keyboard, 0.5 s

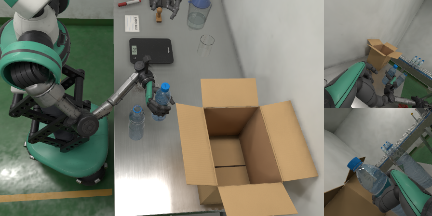R 130 972 605, 87 4 -48, -48 -5 -87, 15, tips 16 29 121, 22 62 122, 4 56 120, -12 63 120, -27 76 108. L 84 780 925, -43 53 -73, -86 0 50, 47, tips 15 -5 124, 15 -89 125, 6 -43 74, -10 -40 66, -21 -39 59. Camera 1126, 9 85 52, 99 -10 0

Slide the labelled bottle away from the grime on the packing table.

R> d17 f29 s20 e7 x15 ring 0 1 1
